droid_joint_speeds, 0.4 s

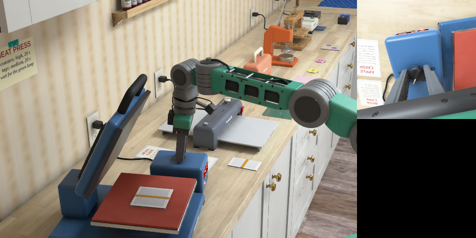R joints 55 43 18 33 4 78 -31, 440 -551 119, 7 -12 -99, 47 88 -7, 31. Torso joints 535. Camera 908 812 866, -30 -87 -40, -94 34 -3

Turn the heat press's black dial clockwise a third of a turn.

[0.00, -0.01, 0.00, 0.01, 0.01, -0.01, 0.00, 0.62, 0.000]
